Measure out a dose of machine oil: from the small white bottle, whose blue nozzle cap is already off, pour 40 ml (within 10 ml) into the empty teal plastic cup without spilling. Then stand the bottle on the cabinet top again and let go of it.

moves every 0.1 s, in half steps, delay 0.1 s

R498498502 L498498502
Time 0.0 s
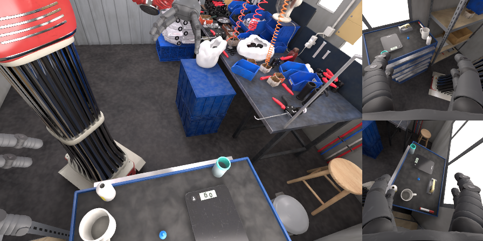C552 R455559267573567513548462421126t518426647i518574647m482574647r482426647e347473279 L504568387475557422404495527126t518574647i518426647m482426647r482574647e473574488

R498496502 L498500502
Re499502504 L500504502e501500506
Re499506510 L500514500e503504510
Re498510514 L498520500e503512510
R500494500e498512516 L498526502e503520508
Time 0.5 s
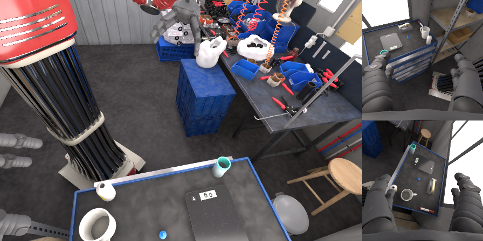C552 R455559267573567513548462421126t518426647i518574647m482574647r482426647e347473280 L504571387475557422404495527126t518574647i518426647m482426647r482574647e473574489

Re497512520 L498530502e501526508
Re497514520 L498534500e501530506
Re497516522 L498536500e501532506
Re497518522 L500534502e501532506
R498498502e497518520 L498534502e501532506
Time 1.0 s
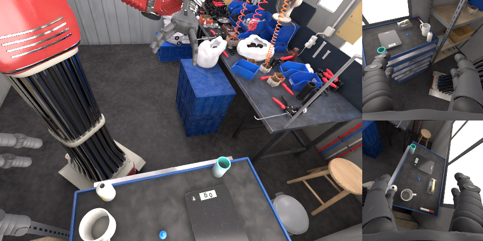C552 R455559267573567513548462421126t518426647i518574647m482574647r482426647e346477285 L504580387475557422404496527126t518574647i518426647m482426647r482574647e474581491

R498498502e498516516 L498530502e501526504
Re498514512 L498524500e501520504
Re499512510 L500516500e501516504
R500498500 L500508502e501508504
Le499502504
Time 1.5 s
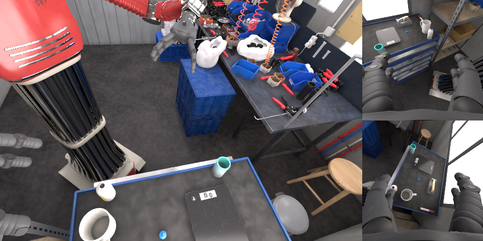C552 R455559267573567513548462421126t518426647i518574647m482574647r482426647e346481289 L504588387475557422404495527126t518574647i518426647m482426647r482574647e474588493

hold
hold
hold
hold
R498498502 L493502491
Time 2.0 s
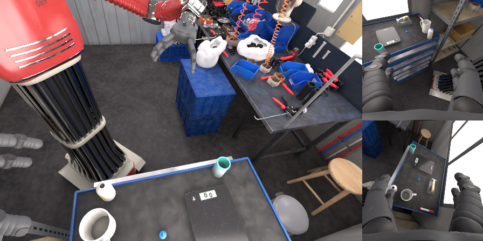C552 R455559267573567513548462421126t518426647i518574647m482574647r482426647e346482290 L504588387475557422404496527126t518574647i518426647m482426647r482574647e474588493

L485506478498498500500
L472514458496496499500
L462520440496496499500
L452526425494494499500
L445530415494492499500
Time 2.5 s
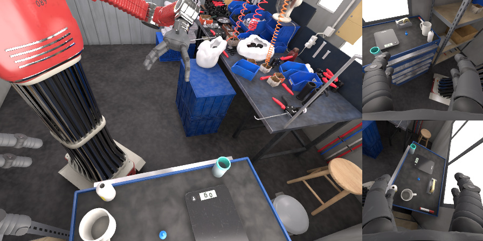C552 R455559267573567513548463421126t518426647i518574647m482574647r482426647e346482290 L497592376477556420403496525126t518574647i518426647m482426647r482574647e474592489

L444530413494494499500
L444530413492494499500
L444532413492492499500
L442532413494492499500
L444530413494494499500
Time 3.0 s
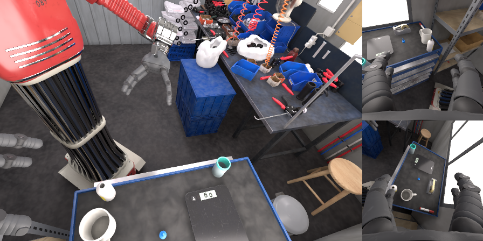C552 R455559267573567513548462421126t518426647i518574647m482574647r482426647e346481290 L482601352483551415402498518126t518574647i518426647m482426647r482574647e472603476

L446530414494494499500e472546429
L446532414494492501500
L444532411492492501500
L445530415492492499500
L445530415494492499500
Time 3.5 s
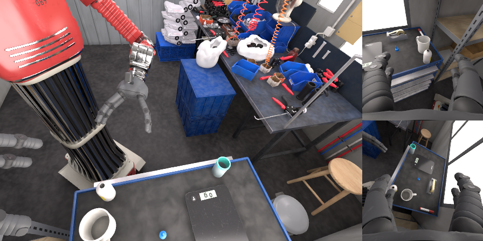C552 R455559267573567513548463421126t518426647i518574647m482574647r482426647e346481290 L468610328488545412401499512126t518574647i518426647m482426647r482574647e464614456

L449536416494494499500
L457544421494494499500e446532438
L469550437494492499500
L479550451496494499500
L492538469496496499500
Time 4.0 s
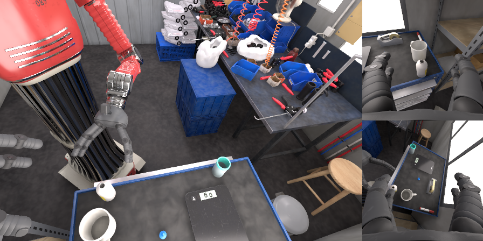C552 R455559267573567513548463421126t518426647i518574647m482574647r482426647e346481290 L456622307494540409400500506126t518574647i518426647m482426647r482574647e452622439

L499526482
L499514494
hold
hold
hold
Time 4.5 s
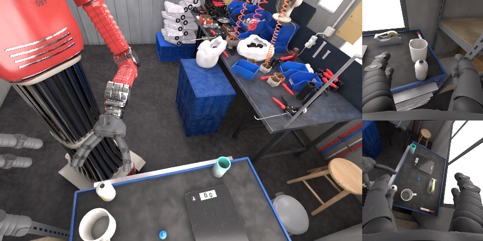C552 R455559267573567513548463421126t518426647i518574647m482574647r482426647e346481290 L456627303495539408400500505126t518574647i518426647m482426647r482574647e448624436

hold
hold
L500496500
L500494500
hold
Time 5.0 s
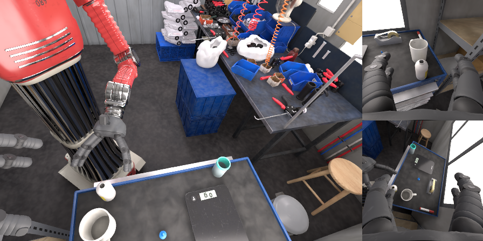C552 R455559267573567513548463421126t518426647i518574647m482574647r482426647e346481290 L456626303495539408400500505126t518574647i518426647m482426647r482574647e448624436

hold
hold
L498504498t500496500i500504500m500504500r500496500
L499512494t500493500i500507500m500507500r500493500
L500524488t500490500i500510500m500510500r500490500
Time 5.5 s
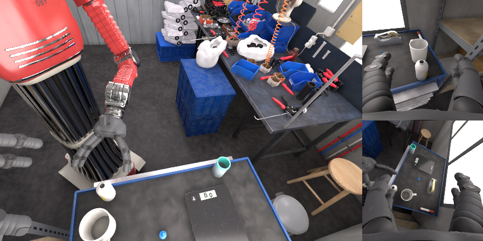C552 R455559267573567513548463421126t518426647i518574647m482574647r482426647e346481290 L456627303495539408400500505126t518572647i518429647m482429647r482571647e448624436

L498534484t500490500i500510500m500510500r500490500
L499546478t500491500i500510500m500510500r500490500
L499552476t500493500i500510500m500510500r500490500
L499554476t500495500i500511500m500511500r500489500
L499548480t500495500i500511500m500511500r500489500
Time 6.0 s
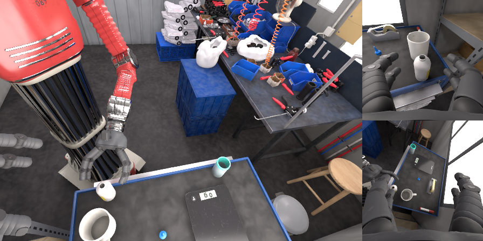C552 R455559267573567513548463421126t518426647i518574647m482574647r482426647e346481290 L456639297495539408400500505097t518557647i518444647m482444647r482556647e447624432

L498538484t500494500i500511500m500511500r500489500
L497530490t500493500i500511500m500511500r500489500
L499522494t500492500i500511500m500511500r500489500
L499512496t500492500i500512500m500512500r500488500
L498504498t500491500i500512500m500512500r500488500
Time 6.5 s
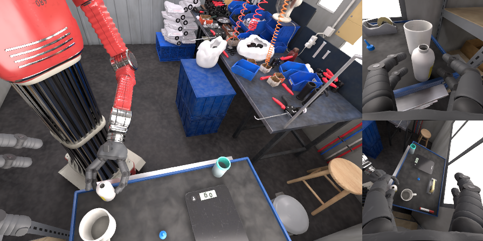C552 R455559267573567513548463421126t518426647i518574647m482574647r482426647e346481290 L456649293495539408400500505070t518547647i518461647m482461647r482539647e446623429

Lt500491500i500511500m500511500r500489500
Lt500491500i500505500m500505500r500495500
Lt500491500i500504500m500504500r500496500
Lt500490500i500501500r500499500
Lt500496499i500509498m500509498r500491498
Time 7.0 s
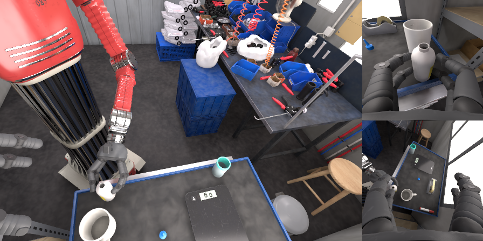C552 R455559267573567513548463421126t518426647i518574647m482574647r482426647e346481290 L456649293495539408400500505046t518533647i518471647m482472647r482529647e446623428

Lt500491497i500520494m500520494r500479494
Lt500490496i500523492m500523492r500477492
Lt500488496r500476492
Lt500487496i500520493r500474491
L498496500t500485495i500523491m500524491r500471489
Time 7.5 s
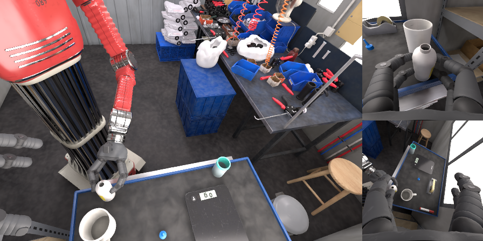C552 R455559267573567513548463421126t518426647i518574647m482574647r482426647e346481290 L456649293495539408400500505039t518530646i518475646m482476646r482528647e446623428

L498484500t500484496i500525491m500525491r500470489
L500470502500498500500
L508452503499496504500
L520440505499492510500t500485496r500471489e492504499
L539440508497484518500t500486496i500524491m500524491r500472489e488506498
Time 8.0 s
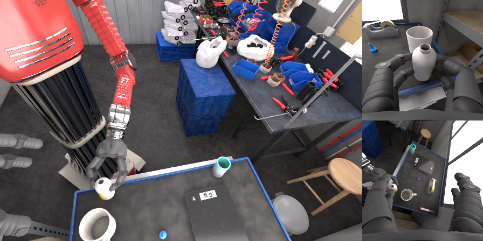C552 R455559267573567513548463421126t518426647i518574647m482574647r482426647e346481290 L457642293496539408400498503038t518530646i518475646m482476646r482527647e446623428

L553448512496476526500i500523492m500523492r500473490e488506498
L568458516497470532500e486506496
L578466517497466536500
L580472517495466538500
L581474515495466536500
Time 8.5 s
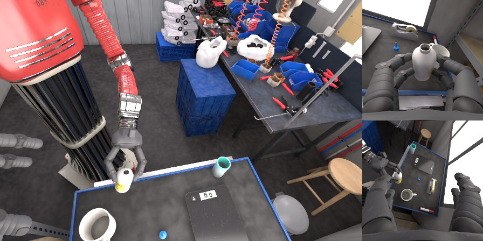C552 R455559267573567513548463421126t518426647i518574647m482574647r482426647e346482290 L475631297509537408407470479038t518530646i518475646m482476646r482527647e443624427

L588478519497466536500t500487496i500522492m500522492
L594482519497466536500
L606486521497466536500
L606490521497468536500e517478468
L614492524497466536500t500486496i500523492m500524491r500472489e523472467
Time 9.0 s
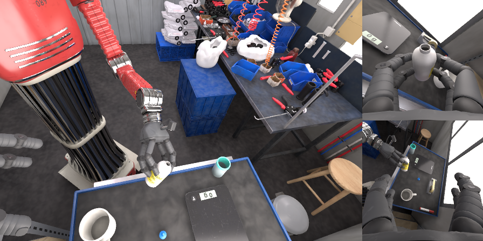C552 R455559267573567513548462421126t518426647i518574647m482574647r482426647e346481290 L502627302524540412433440455038t518530646i518475646m482476646r482527647e443622422

L616494524497466536500e533464466
L618494525497466536500e541456467
L616492522497468534500e547448466
L604492521498470530500
L584494518498476526500
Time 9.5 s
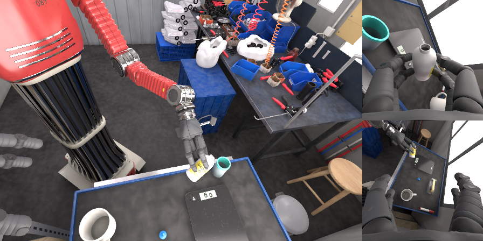C552 R455559267573567513548462421126t518426647i518574647m482574647r482426647e346481290 L534626308534548419473422443038t518530646i518475646m482476646r482527646e453611413

L559494514497482518500e543458496
L539492510499488510500e532470503
L517496506501494504500t500483496i500528490m500528490r500469489
L504496503
L498496502500498500500
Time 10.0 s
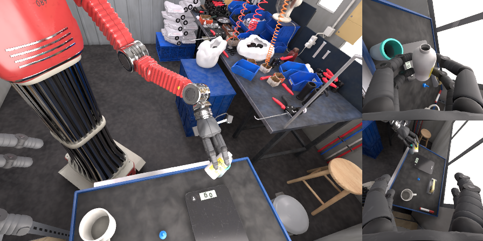C552 R455559267573567513548463421126t518426647i518574647m482574647r482426647e346481290 L546626310538552423490420441038t518530646i518475646m482476646r482527647e463601410

Lt500484495i500527490m500527490r500470489
Lt500485496i500525491m500525491r500472490
Lt500487496i500523492m500523492r500474491
Lt500487497i500522493m500522493r500475492
Lt500488497i500521493m500521493r500476492
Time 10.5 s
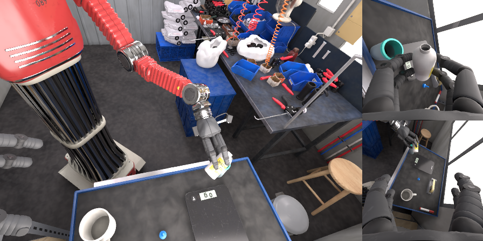C552 R455559267573567513548463421126t518426647i518574647m482574647r482426647e346481290 L546626311538552423491420441038t518530646i518475646m482476646r482527647e462601410

hold
Li500520494m500520493r500477493
Lt500489497
hold
hold
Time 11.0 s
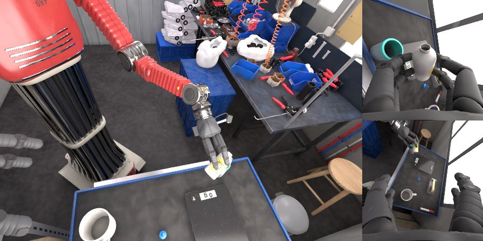C552 R455559267573567513548463421126t518426647i518574647m482574647r482426647e346481290 L546626310538552423491420441039t518530646i518475646m482476646r482528647e462601410

L498502500497498504500
L498508498495494509500
L499512496492490515500
L499514494491486521500e501494494
L501506494489484523500e506492499
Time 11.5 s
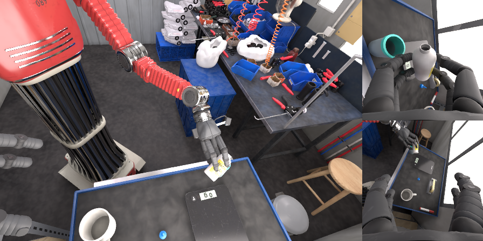C552 R455559267573567513548463421126t518426647i518574647m482574647r482426647e346481290 L546629310538551423501417445039t518530646i518475646m482476646r482528647e462601409

L503500496486484524500
L500498498488484525500
L501496496488482527500
L501496494488484525500e506490499
L503496496489484523500
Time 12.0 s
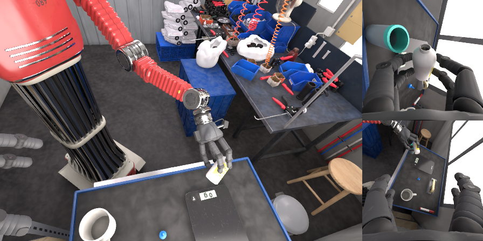C552 R455559267573567513548463421126t518426647i518574647m482574647r482426647e346481290 L547629308538552423529415457039t518530646i518475646m482476646r482528647e462599407

L504496501490488517500
L500498498492490515500
L500498500494492513500
L500496500494492511500
L502498500494492511500e508494503
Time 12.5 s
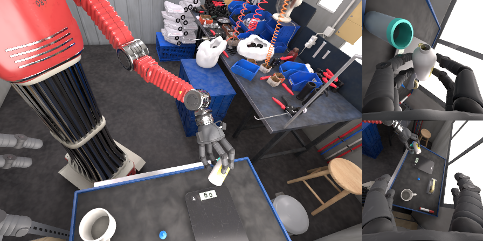C552 R455559267573567513548463421126t518426647i518574647m482574647r482426647e346481290 L548630307538552423546418467039t518530646i518475646m482476646r482528647e463597406

L502498500494492511500
L504498503495492509500
L500496498494492511500
L500496498494492511500
L502498500494494511500
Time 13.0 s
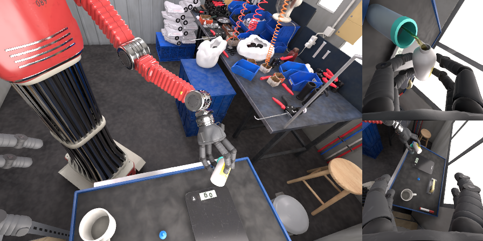C552 R455559267573567513548463421126t518426647i518574647m482574647r482426647e346481290 L549630307538552423557422476039t518530646i518475646m482476646r482528647e464596406

L504500503494494511500
L502498500494492511500
L502498500494492511500
L502496500494492511500
L502496500494492511500
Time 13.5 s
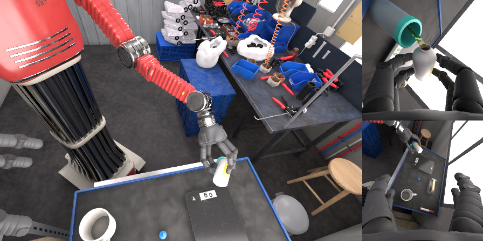C552 R455559267573567513548463421126t518426647i518574647m482574647r482426647e346481290 L550631307537552423567428484039t518530646i518475646m482476646r482528647e465594405

L502498500494492511500
L502496500494492511500
L502496502494492511500
L502494502495492509500e507496505
L502494500495492509500
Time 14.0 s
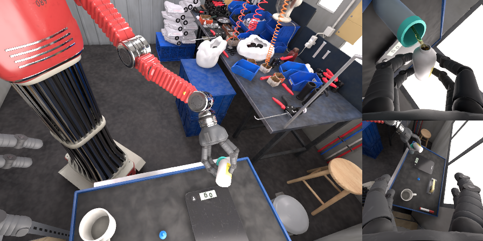C552 R455559267573567513548463421126t518426647i518574647m482574647r482426647e346481290 L551631307538552423576435493039t518530646i518475646m482476646r482528647e465592404

L504494503495494507500
L500496502497498506500
L500496502
hold
hold
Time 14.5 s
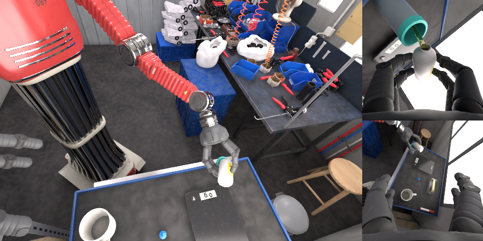C552 R455559267573567513548463421126t518426647i518574647m482574647r482426647e346481289 L552630307538552423579439497039t518530646i518475646m482476646r482528647e467590404

hold
hold
hold
hold
hold
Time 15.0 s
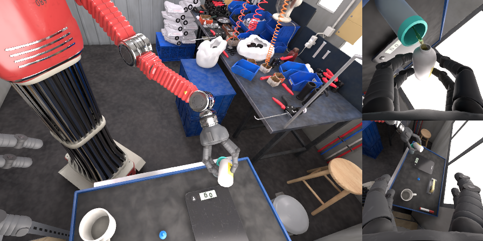C552 R455559267573567513548463421126t518426647i518574647m482574647r482426647e346481290 L552630307538552423579439497039t518530646i518475646m482476646r482528647e467590404

L496498501501502496500
L494498501506506489500
L492498501509512481500
L490496501512518473500
L488496502514520470500
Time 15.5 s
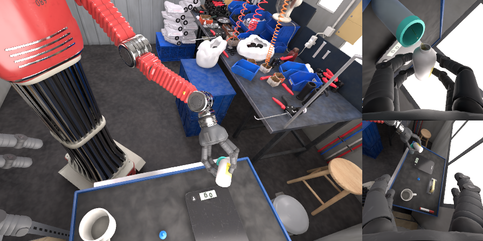C552 R455559267573567513548463421126t518426647i518574647m482574647r482426647e346481290 L551630307538551423572431489039t518530646i518475646m482476646r482528647e466592405

L488494502517522468500
L487492504517522468500
L489492505515522468500
L489494505515522468500
L491492505514522470500
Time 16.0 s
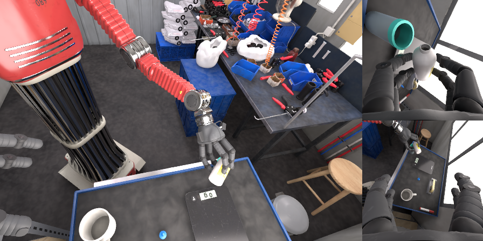C552 R455559267573567513548463421126t518426647i518574647m482574647r482426647e346481290 L548630307538551423543417466039t518530646i518475646m482476646r482528647e466596409

L493494507514520470500
L493498507514520470500
L493500507514520470500
L495500507514520472500
L497500508511516477500
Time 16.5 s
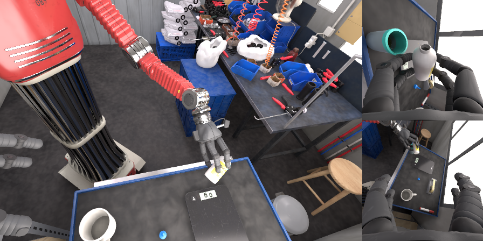C552 R455559267573567513548463421126t518426647i518574647m482574647r482426647e346481290 L546630309538551423510415448039t518530646i518475646m482476646r482528647e467598413

L499498506506510485500
hold
hold
L498496500500500500500
hold
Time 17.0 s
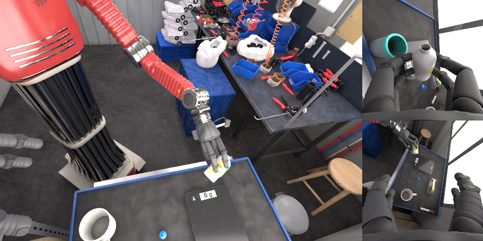C552 R455559267573567513548463421126t518426647i518574647m482574647r482426647e346481290 L546630310538551423499417444039t518530646i518475646m482476646r482528647e468599415

hold
L498496502
hold
hold
L496492501503502496500
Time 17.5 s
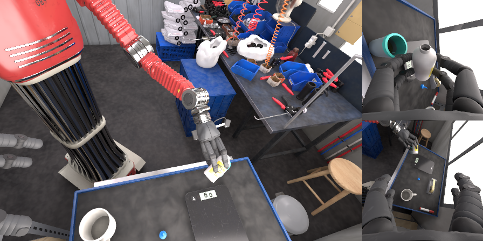C552 R455559267573567513548463421126t518426647i518574647m482574647r482426647e346481290 L546630310538551423499417444039t518530646i518475646m482476646r482528647e468599415

L488488500503506490500
L470488498505514482500
L450492493506522475500
L427500488506528469500
L410508481505532466500
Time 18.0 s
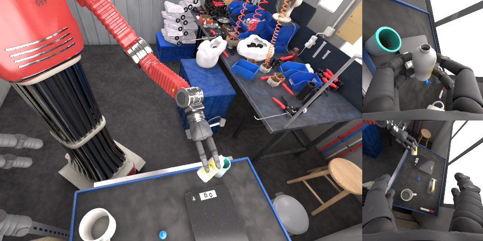C552 R455559267573567513548463421126t518426647i518574647m482574647r482426647e346481289 L538628308536549420479421442039t518530646i518475646m482476646r482528647e467602419

L402514480505534464500
L398516479505534464500
L394516477505536464500e479530523
L396516479505536464500
L394518479503536464500
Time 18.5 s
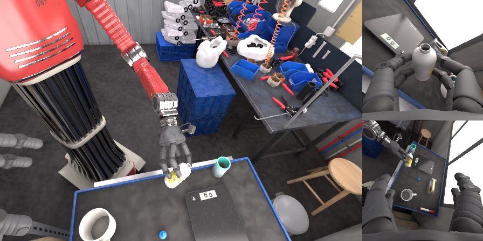C552 R455559267573567513548463421126t518426647i518574647m482574647r482426647e346481290 L511633302525543413437439452039t518530646i518475646m482476646r482528647e461612427

L398516477503536464500
L398518477505536464500
L400516478505534464500
L398516479505534464500
L394516479505536464500
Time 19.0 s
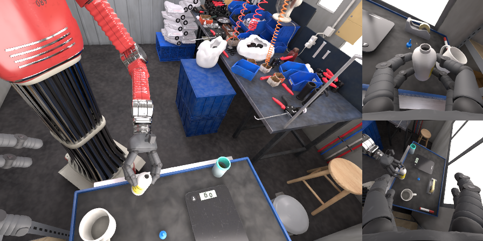C552 R455559267573567513548463421126t518426647i518574647m482574647r482426647e346481290 L483638296510541409409467475039t518530646i518475646m482476646r482528647e459615430

L400516478505536466500
L412518479504532470500
L425524485504526474500
L447526490503518482500
L471524494501510490500
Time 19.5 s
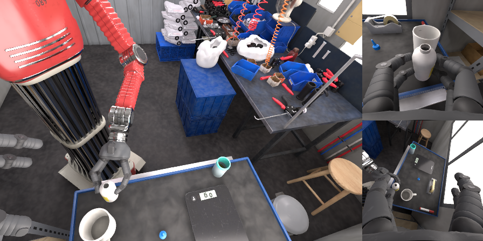C552 R455559267573567513548463421126t518426647i518574647m482574647r482426647e346481290 L459645291496543410400495502039t518530646i518475646m482476646r482528647e458614426

L488522498
L496514501
L498506502
hold
hold
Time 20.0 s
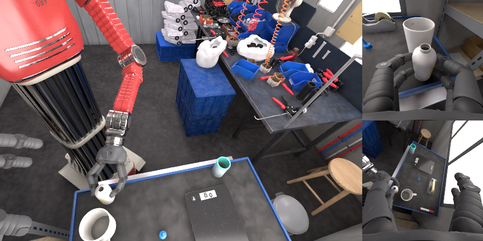C552 R455559267573567513548463421126t518426647i518574647m482574647r482426647e346481290 L456649290495544410400498505039t518530646i518475646m482476646r482528647e457614425

Lt500494499i500511497m500510497r500488497
Lt499500500i500501500m500501500r500499500
L500496502t500501500i500499500m500499500r500501500
L499496504
Lt500501500i500499500m500499500r500500499
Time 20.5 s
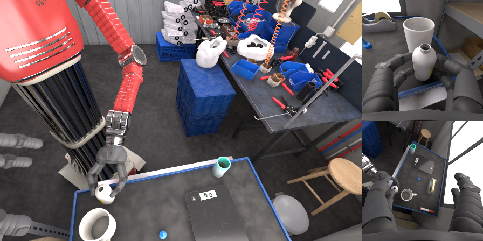C552 R455559267573567513548463421126t518426647i518574647m482574647r482426647e346481290 L456649291495544410400498505042t518532646i518473647m482474647r482530647e457614425

L499496504t500501500r500501500
Lt500505500i500495500m500495500r500505500
L497494504t500508500i500489500m500488500r500509500
L497488504t500511500i500486500m500486500r500511499
L499480506t500511501i500486500m500486500r500511500
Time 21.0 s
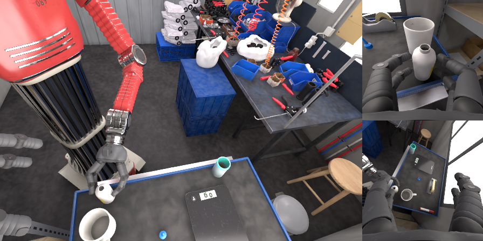C552 R455559267573567513548463421126t518426647i518574647m482574647r482426647e346481290 L456649291495544410400498504056t518538646i518466647m482467647r482536647e457615426

L500466512t500511500i500487500m500487500r500511500
L499450518t500511500i500488500m500488500r500511500
L499438524t500511500i500488500m500488500r500512500
L500432528t500510500i500490500m500489500r500511500
L501424535t500506500
